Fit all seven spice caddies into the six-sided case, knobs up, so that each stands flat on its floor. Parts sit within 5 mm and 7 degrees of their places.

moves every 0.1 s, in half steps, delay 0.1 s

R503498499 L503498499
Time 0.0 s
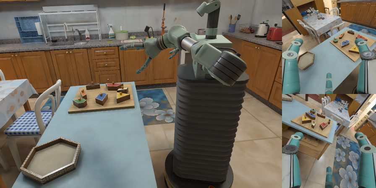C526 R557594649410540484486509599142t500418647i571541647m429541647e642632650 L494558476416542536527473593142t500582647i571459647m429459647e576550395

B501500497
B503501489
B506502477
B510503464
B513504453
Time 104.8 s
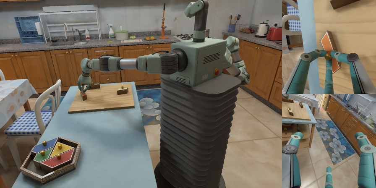C526 R621594628421540547554509583142t500418647i571541647m429541647e684632572 L385647574465592517579520558013t500514645i514492646m488493645e453578513

L502438496t500493497i488507493m510505495
L502418496
L503412497
L503424499t500490495i487508492m512506493
L501442498t500489494i485509491m514507492
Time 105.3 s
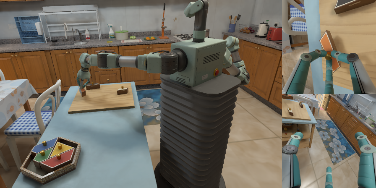C526 R621593628421540547554509583142t500418647i571541647m429541647e684632572 L385636573464592517579520558013t500514646i513492645m487493645e452571510

L502464496t500487493i483510490m516508491
L503478497
L503488497i484510490
hold
hold
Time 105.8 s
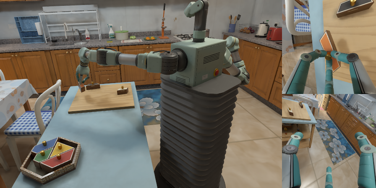C526 R621594628421540547554509583142t500418647i571541647m429541647e684632572 L385628573465592517579520558013t500514645i513492645m488494645e452567509

hold
hold
hold
L503498499
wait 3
L504488486500498500500
L506480472499496497500
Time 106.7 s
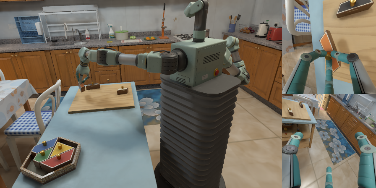C526 R621594628421540547554509583142t500418647i571541647m429541647e684632572 L385628574465592517579520558013t500514645i513493645m488494645e452567510

L511474443497494497500
L515476414498492495500
L519478381497486492500
L525484360497484488500
L527490345495482487500
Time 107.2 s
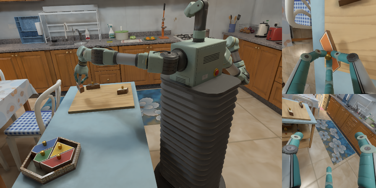C526 R621594628421540547554509584142t500418647i571541647m429541647e684632572 L388624559467593513576518563013t500514645i513493645m488494645e448562496

L528494341497480488500
L529496340498478490500
L529496340499478493500
L529496340499478497500
L529496340498476499500
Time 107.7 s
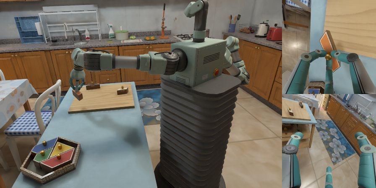C526 R620593628421540547554509583142t500418647i571541647m429541647e684632572 L393624526472596508567514573013t500514645i513493645m488494645e448560465

L530496342500476500500
L530496342498476499500
L530498342498476499500
L530498342498476499500
L530498342500476500500
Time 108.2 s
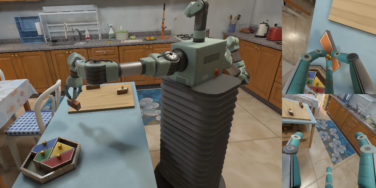C526 R620593628421540547554509583142t500418647i571541647m429541647e684632572 L399624489471596502552514584013t500514645i513493645m488494645e459567432

L530496342500478500500
L528496341500478500500e576554410
L528498341498478499500e576552420
L529504346498478499500e576548429
L529508350498480499500i484511490m515508491e575538437
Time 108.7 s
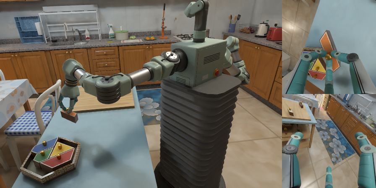C526 R620593628421540547554509583142t500418647i571541647m429541647e684632572 L404624459471596498539514591013t500514645i513493645m488494645e472576416

L525514364500482500500e571532446
L523522383500486500500e561528458
L517536415500490500500e543528473
L511548446498492499500
L507548475
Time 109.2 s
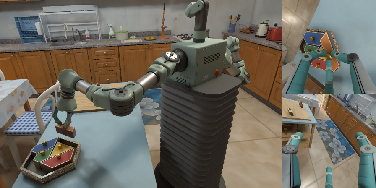C526 R620593628421540547554509583142t500418647i571541647m429541647e684631572 L409629434472596495529513595013t500514645i513493645m488494645e486583405

L504540491
L503526499
L502514501
hold
hold
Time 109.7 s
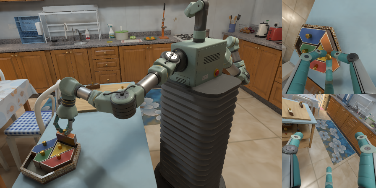C526 R620593628421540547554509583142t500418647i571541647m429541647e684631572 L409637432472596494527514595013t500514645i513493645m488494645e488586404

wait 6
L504494502
hold
hold
L502496501
hold
hold
L503500499
L503504499502500501500
